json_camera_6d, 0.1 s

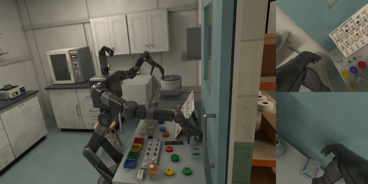R 376 326 1250, 10 94 32, 98 -5 -17, 78, tips 15 1 124, 24 93 125, 6 93 125, -10 40 66, -22 39 60. L 188 -177 1921, 10 94 32, -97 2 25, 96, tips 15 12 123, 21 -106 124, 4 -106 125, -13 -107 122, -28 -104 102. Base. Camera 867, -10 -94 -32
{"right": {"position": [0.376, 0.326, 1.250], "rotation": [0.143, -0.331, 0.933, 0.984, -0.050, -0.168], "gripper": 0.078, "thumb": [0.015, 0.001, 0.124], "index": [0.024, 0.093, 0.125], "middle": [0.006, 0.093, 0.125], "ring": [-0.010, 0.040, 0.066], "little": [-0.022, 0.039, 0.060]}, "left": {"position": [0.188, -0.177, 1.921], "rotation": [-0.233, 0.332, -0.914, -0.967, 0.022, 0.254], "gripper": 0.096, "thumb": [0.015, 0.012, 0.123], "index": [0.021, -0.106, 0.124], "middle": [0.004, -0.106, 0.125], "ring": [-0.013, -0.107, 0.122], "little": [-0.028, -0.104, 0.102]}, "base": [0.000, 0.000, 0.000]}

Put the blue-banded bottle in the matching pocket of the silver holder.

{"right": {"position": [0.378, 0.348, 1.257], "rotation": [0.143, -0.331, 0.933, 0.984, -0.050, -0.168], "gripper": 0.069, "thumb": [0.015, 0.007, 0.124], "index": [0.024, 0.088, 0.125], "middle": [0.006, 0.088, 0.125], "ring": [-0.010, 0.040, 0.066], "little": [-0.021, 0.039, 0.059]}, "left": {"position": [0.188, -0.177, 1.922], "rotation": [-0.233, 0.332, -0.914, -0.967, 0.023, 0.254], "gripper": 0.096, "thumb": [0.015, 0.012, 0.123], "index": [0.021, -0.106, 0.124], "middle": [0.004, -0.106, 0.125], "ring": [-0.013, -0.107, 0.122], "little": [-0.028, -0.104, 0.102]}, "base": [0.000, 0.000, 0.000]}
